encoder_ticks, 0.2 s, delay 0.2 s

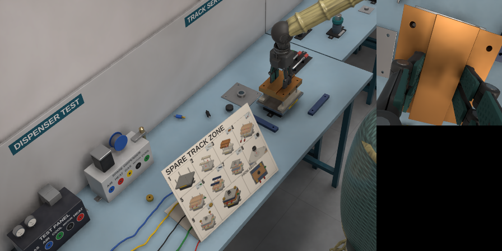R joints 131 37 42 110 -64 -62 -47, 701 -187 148, 0 0 -100, -98 -18 0, 48. Torso joints 643. Base. Camera -333 953 1440, 60 -38 -70, -62 -78 -11
3534,2464,2523,3301,1317,1343,1511,48,643,0,0,2048

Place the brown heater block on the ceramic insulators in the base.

3531,2464,2518,3305,1311,1352,1514,38,644,0,0,2048
